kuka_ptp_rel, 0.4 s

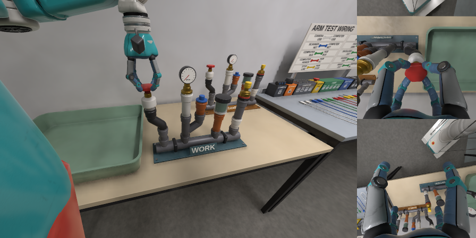R joints 105 40 -78 80 -71 95 152, 486 -99 458, 0 0 -100, 0 100 0, 126, tips 0 -73 123, 72 0 123, 0 72 123, -72 0 123. L joints 30 79 -25 129 86 -98 63, 333 371 295, 0 1 -100, -98 -18 0, 37, tips 0 24 123, 25 0 122, 0 -26 122, -25 0 123. Torso joints 532. Base. Head 43 33. Camera 141 61 406, 61 57 -55, 68 -73 0

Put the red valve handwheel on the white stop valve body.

R: PTP_REL {A1 0.00, A2 -0.17, A3 -0.03, A4 -0.28, A5 -0.02, A6 0.04, A7 -0.12}
L: PTP_REL {A1 -0.55, A2 -0.38, A3 -0.53, A4 -0.20, A5 -0.97, A6 0.52, A7 -0.23}
L: GRIP(21.9)
